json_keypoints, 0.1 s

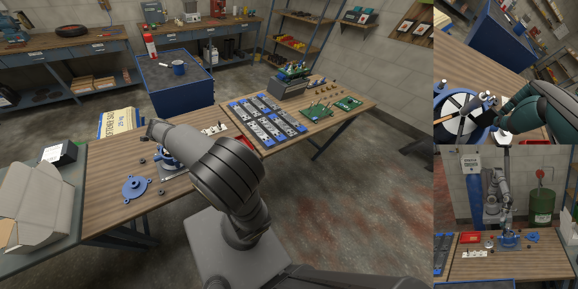R 472 97 159, 5 -1 -100, 84 -53 4, 0, tips 13 31 105, 14 45 106, 6 37 56. Base. Camera 7 125 659, 56 -28 -78, -45 -89 0
{"arm": {"points": [466.6, 97.9, 279.0, 463.7, 102.3, 158.7, 480.6, 91.6, 159.5], "thumb": [13.0, 31.4, 104.7], "index": [13.6, 44.8, 105.9], "middle": [5.7, 36.9, 56.0]}, "base": [0.0, 0.0, 0.000]}

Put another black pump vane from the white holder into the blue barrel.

{"arm": {"points": [466.6, 97.3, 274.7, 463.8, 101.7, 154.4, 480.6, 91.0, 155.3], "thumb": [14.6, 38.2, 102.7], "index": [15.0, 39.0, 104.4], "middle": [5.7, 36.9, 55.9]}, "base": [-0.1, -0.1, 0.000]}
